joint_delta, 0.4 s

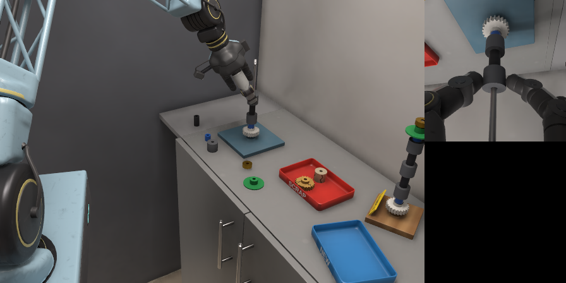R joints -81 46 -37 92 2 31 -35, 607 604 963, 50 1 -87, -1 100 1, 28, tips 0 -28 176, 30 95 177, 0 24 179, -30 94 177. Torso joints 480. Camera 276 -498 1514, 17 83 -53, 98 -20 1

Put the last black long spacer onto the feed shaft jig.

R452498496484528591589516t500493500i500518490m500508500r500518490
